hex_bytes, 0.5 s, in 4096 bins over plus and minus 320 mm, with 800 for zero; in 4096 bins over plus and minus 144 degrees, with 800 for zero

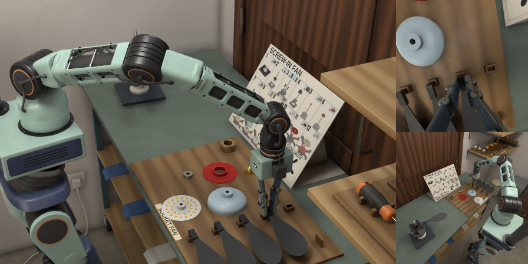R 182 1067 1270, 0 100 0, 91 0 40, 15. Base. Camera 1122, 0 54 84, 100 1 0

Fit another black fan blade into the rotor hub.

807800750800800800FFF800800800
